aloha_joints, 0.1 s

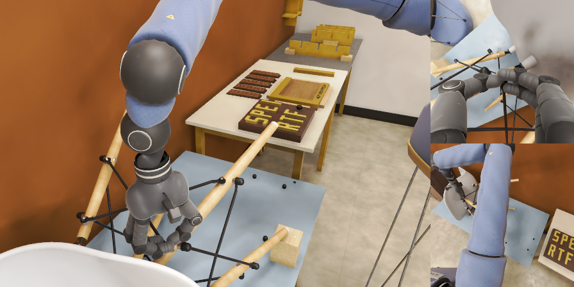R joints 105 12 -113 94 -70 16 148, 752 56 375, -5 -2 -100, 92 39 -5, 0, tips 0 -11 160, 15 1 156, -15 13 162. Torso joints 757. Base. Camera 686 528 889, -5 -86 -51, -100 6 0
[1.837, 0.204, -1.980, 1.644, -1.225, 0.279, 2.589, 0.00, 0.000, -0.011, 0.160, 0.015, 0.001, 0.156, -0.015, 0.013, 0.162, 0.757, 0.000, 0.000, 0.000]

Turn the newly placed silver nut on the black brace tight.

[1.832, 0.208, -1.975, 1.644, -1.228, 0.276, 2.620, 0.00, 0.000, 0.002, 0.150, 0.015, -0.003, 0.154, -0.015, -0.003, 0.153, 0.757, 0.000, 0.000, 0.000]
